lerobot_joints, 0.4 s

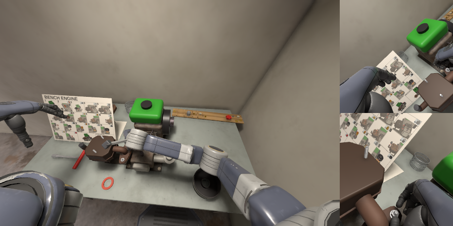R joints -21 49 -62 78 18 -70 63, 384 257 108, -11 23 -97, 89 45 0, 8, tips 17 30 106, 18 64 108, 7 44 73, -10 41 64, -22 40 58. L joints 102 73 -39 110 95 -107 -7, 298 435 362, 0 0 -100, -99 17 0, 96, tips 15 12 123, 21 -106 124, 4 -106 125, -13 -107 122, -28 -104 102. Torso joints 553. Base. Head 5 47. Camera 112 9 674, 68 5 -73, 8 -100 0
{"right_j1.pos": -21.3, "right_j2.pos": 48.7, "right_j3.pos": -62.1, "right_j4.pos": 78.0, "right_j5.pos": 18.0, "right_j6.pos": -70.3, "right_j7.pos": 63.4, "right_grip.pos": 9, "right_thumb_x.pos": 17.1, "right_thumb_y.pos": 30.5, "right_thumb_z.pos": 106.3, "right_index_x.pos": 17.7, "right_index_y.pos": 64.0, "right_index_z.pos": 108.2, "right_middle_x.pos": 6.6, "right_middle_y.pos": 43.7, "right_middle_z.pos": 73.5, "right_ring_x.pos": -9.6, "right_ring_y.pos": 40.7, "right_ring_z.pos": 64.1, "right_little_x.pos": -21.8, "right_little_y.pos": 39.6, "right_little_z.pos": 58.2, "left_j1.pos": 102.2, "left_j2.pos": 72.5, "left_j3.pos": -38.6, "left_j4.pos": 110.3, "left_j5.pos": 94.9, "left_j6.pos": -107.0, "left_j7.pos": -7.0, "left_grip.pos": 100, "left_thumb_x.pos": 15.0, "left_thumb_y.pos": 12.0, "left_thumb_z.pos": 123.1, "left_index_x.pos": 21.1, "left_index_y.pos": -105.7, "left_index_z.pos": 124.2, "left_middle_x.pos": 4.0, "left_middle_y.pos": -106.2, "left_middle_z.pos": 125.3, "left_ring_x.pos": -12.5, "left_ring_y.pos": -106.9, "left_ring_z.pos": 121.5, "left_little_x.pos": -28.1, "left_little_y.pos": -104.4, "left_little_z.pos": 102.2, "t1.pos": 553.3, "forward.pos": 0.0, "left.pos": 0.0, "turn_left.pos": 0.0, "pan.pos": 4.6, "tilt.pos": 47.0}

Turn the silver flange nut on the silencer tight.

{"right_j1.pos": -18.0, "right_j2.pos": 49.9, "right_j3.pos": -63.1, "right_j4.pos": 76.7, "right_j5.pos": 27.8, "right_j6.pos": -64.4, "right_j7.pos": 49.1, "right_grip.pos": 9, "right_thumb_x.pos": 17.4, "right_thumb_y.pos": 30.6, "right_thumb_z.pos": 106.3, "right_index_x.pos": 17.4, "right_index_y.pos": 64.0, "right_index_z.pos": 108.8, "right_middle_x.pos": 6.6, "right_middle_y.pos": 43.8, "right_middle_z.pos": 74.0, "right_ring_x.pos": -9.6, "right_ring_y.pos": 40.8, "right_ring_z.pos": 65.5, "right_little_x.pos": -21.6, "right_little_y.pos": 39.6, "right_little_z.pos": 59.3, "left_j1.pos": 102.1, "left_j2.pos": 72.6, "left_j3.pos": -38.5, "left_j4.pos": 110.3, "left_j5.pos": 94.9, "left_j6.pos": -107.0, "left_j7.pos": -7.0, "left_grip.pos": 100, "left_thumb_x.pos": 15.0, "left_thumb_y.pos": 12.0, "left_thumb_z.pos": 123.1, "left_index_x.pos": 21.1, "left_index_y.pos": -105.7, "left_index_z.pos": 124.2, "left_middle_x.pos": 4.0, "left_middle_y.pos": -106.2, "left_middle_z.pos": 125.3, "left_ring_x.pos": -12.6, "left_ring_y.pos": -106.9, "left_ring_z.pos": 121.5, "left_little_x.pos": -28.2, "left_little_y.pos": -104.4, "left_little_z.pos": 102.2, "t1.pos": 552.9, "forward.pos": 0.0, "left.pos": 0.2, "turn_left.pos": 0.0, "pan.pos": 4.6, "tilt.pos": 47.0}
